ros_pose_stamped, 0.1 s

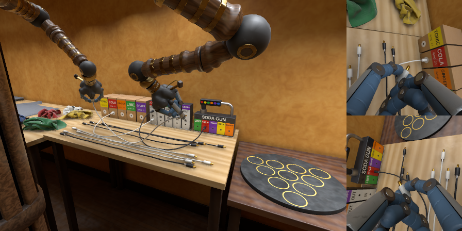R 516 -318 192, 49 -48 -73, -54 50 -68, 0, tips 0 24 140, 14 0 177, 0 -24 100, -15 0 178. L 591 336 193, 46 50 -73, 51 53 68, 0, tips 0 -23 141, 16 0 178, 0 24 102, -14 -1 177. Base. Camera -224 -607 429, 87 39 -29, 41 -91 1
right_pose: {position: {x: 0.5162, y: -0.3179, z: 0.1919}, orientation: {x: -0.368, y: 0.855, z: -0.339, w: 0.138}}
right_gripper: {position: 0.0000}
right_thumb: {thumb_x: 0.0000, thumb_y: 0.0241, thumb_z: 0.1398}
right_index: {index_x: 0.0141, index_y: 0.0005, index_z: 0.1769}
right_middle: {middle_x: 0.0000, middle_y: -0.0242, middle_z: 0.1001}
right_ring: {ring_x: -0.0154, ring_y: 0.0002, ring_z: 0.1781}
left_pose: {position: {x: 0.5907, y: 0.3358, z: 0.1926}, orientation: {x: 0.347, y: 0.864, z: 0.342, w: 0.127}}
left_gripper: {position: 0.0000}
left_thumb: {thumb_x: 0.0000, thumb_y: -0.0233, thumb_z: 0.1411}
left_index: {index_x: 0.0160, index_y: -0.0004, index_z: 0.1777}
left_middle: {middle_x: -0.0001, middle_y: 0.0242, middle_z: 0.1019}
left_ring: {ring_x: -0.0138, ring_y: -0.0007, ring_z: 0.1772}
base: {forward: 0.0000, left: 0.0000, turn_left: 0.000}

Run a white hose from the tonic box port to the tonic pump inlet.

right_pose: {position: {x: 0.5432, y: -0.2559, z: 0.1932}, orientation: {x: -0.445, y: 0.819, z: -0.319, w: 0.169}}
right_thumb: {thumb_x: 0.0000, thumb_y: 0.0326, thumb_z: 0.1276}
right_index: {index_x: -0.0045, index_y: 0.0005, index_z: 0.1653}
right_middle: {middle_x: 0.0000, middle_y: -0.0248, middle_z: 0.1100}
right_ring: {ring_x: 0.0028, ring_y: -0.0001, ring_z: 0.1666}
left_pose: {position: {x: 0.5981, y: 0.3681, z: 0.1927}, orientation: {x: 0.413, y: 0.836, z: 0.325, w: 0.157}}
left_thumb: {thumb_x: 0.0000, thumb_y: -0.0327, thumb_z: 0.1265}
left_index: {index_x: -0.0012, index_y: -0.0001, index_z: 0.1677}
left_middle: {middle_x: -0.0001, middle_y: 0.0251, middle_z: 0.1110}
left_ring: {ring_x: 0.0021, ring_y: -0.0001, ring_z: 0.1683}
base: {forward: -0.0001, left: 0.0000, turn_left: 0.000}
